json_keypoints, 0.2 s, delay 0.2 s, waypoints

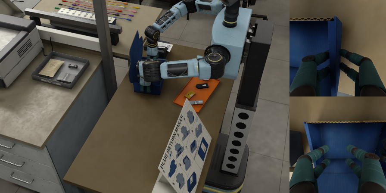R 481 -102 106, 0 0 -100, -12 99 0, 36, tips 18 -26 132, 19 26 132, -19 27 132, -19 -26 132. L 463 66 40, 2 -15 -99, -13 98 -15, 3, tips 19 9 127, 19 -10 127, -19 -10 127, -19 9 127. Base. Camera -54 1412 1491, 25 -64 -72, -94 -33 -4
{"right": {"points": [481.0, -102.2, 225.8, 484.5, -130.1, 105.8, 477.7, -74.2, 105.8], "thumb": [18.2, -26.1, 131.6], "index": [18.6, 26.5, 131.5], "middle": [-18.6, 26.7, 131.5], "ring": [-18.6, -26.5, 131.6]}, "left": {"points": [461.3, 84.1, 158.6, 461.8, 77.6, 38.2, 464.9, 54.6, 41.7], "thumb": [18.6, 9.5, 127.1], "index": [18.6, -10.2, 127.3], "middle": [-18.6, -10.3, 127.4], "ring": [-18.6, 9.2, 127.2]}, "base": [0.0, 0.0, 0.000]}

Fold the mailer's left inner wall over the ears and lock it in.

{"right": {"points": [481.1, -98.9, 226.3, 484.9, -128.6, 106.8, 478.1, -72.6, 105.9], "thumb": [17.9, -26.6, 131.8], "index": [18.6, 25.9, 131.0], "middle": [-18.6, 25.0, 130.4], "ring": [-18.6, -26.6, 131.1]}, "left": {"points": [460.6, 85.4, 158.6, 461.1, 77.5, 38.5, 463.8, 57.9, 41.4], "thumb": [18.6, -4.7, 120.1], "index": [18.6, 11.2, 115.0], "middle": [-18.6, 11.2, 115.0], "ring": [-18.6, -16.1, 111.4]}, "base": [1.3, -20.0, 0.004]}
